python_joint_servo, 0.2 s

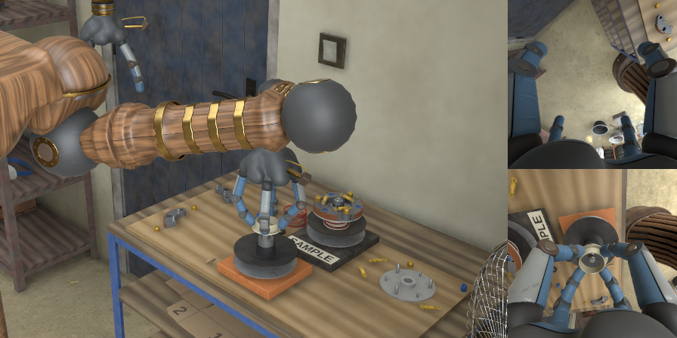R joints 86 105 -99 131 98 -74 -70, 466 -429 152, -4 1 -100, -38 92 3, 46, tips 0 -33 178, 32 0 178, 0 33 178, -34 0 179. L joints 45 101 -79 103 -77 98 -30, 664 187 312, 0 0 -100, 0 -100 0, 195, tips 0 110 179, 110 0 179, 0 -110 179, -110 0 179. Torso joints 300. Camera -689 -1043 900, 79 44 -43, 50 -87 2
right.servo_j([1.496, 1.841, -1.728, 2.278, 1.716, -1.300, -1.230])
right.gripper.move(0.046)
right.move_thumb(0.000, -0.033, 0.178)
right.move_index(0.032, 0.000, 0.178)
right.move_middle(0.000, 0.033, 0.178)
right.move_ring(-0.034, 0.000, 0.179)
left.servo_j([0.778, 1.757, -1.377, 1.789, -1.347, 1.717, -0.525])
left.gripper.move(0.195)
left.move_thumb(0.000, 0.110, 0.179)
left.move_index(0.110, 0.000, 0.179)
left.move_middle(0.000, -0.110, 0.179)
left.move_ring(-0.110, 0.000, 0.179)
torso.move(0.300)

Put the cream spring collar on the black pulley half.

right.servo_j([1.456, 1.811, -1.770, 2.229, 1.727, -1.323, -1.249])
right.gripper.move(0.031)
right.move_thumb(0.000, -0.024, 0.174)
right.move_index(0.017, 0.002, 0.172)
right.move_middle(-0.001, 0.019, 0.172)
right.move_ring(-0.016, -0.001, 0.171)
